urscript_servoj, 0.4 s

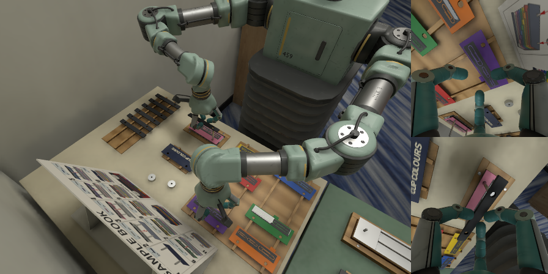R joints 84 44 -96 125 -126 104 47, 368 -182 72, -11 0 -99, -99 -4 11, 18, tips 0 -19 132, 12 10 131, -12 10 131. L joints 82 8 -92 59 -125 104 20, 588 42 51, -7 0 -100, 100 4 -7, 44, tips 0 30 133, 26 -15 133, -26 -15 132. Torso joints 354. Base. Camera 820 204 708, -49 -41 -77, -65 76 1
servoj([1.4624, 0.7707, -1.6684, 2.1888, -2.1948, 1.8070, 0.8153]) # right
rq_move(223) # right
set_thumb([0.000, -0.019, 0.132]) # right
set_index([0.012, 0.010, 0.131]) # right
set_middle([-0.012, 0.010, 0.131]) # right
servoj([1.4355, 0.1400, -1.6030, 1.0234, -2.1768, 1.8114, 0.3535]) # left
rq_move(176) # left
set_thumb([0.000, 0.030, 0.133]) # left
set_index([0.026, -0.015, 0.133]) # left
set_middle([-0.026, -0.015, 0.132]) # left
set_torso([0.354])
set_base([0.000, 0.000, 0.0000])

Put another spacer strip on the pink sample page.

servoj([1.4676, 0.7360, -1.6796, 2.1033, -2.1197, 1.8368, 0.7362]) # right
rq_move(250) # right
set_thumb([0.000, -0.015, 0.130]) # right
set_index([0.011, 0.007, 0.130]) # right
set_middle([-0.011, 0.007, 0.129]) # right
servoj([1.4035, 0.1363, -1.6027, 1.0062, -2.1823, 1.7815, 0.3598]) # left
rq_move(175) # left
set_middle([-0.026, -0.015, 0.133]) # left
set_base([0.000, 0.000, -0.0001])
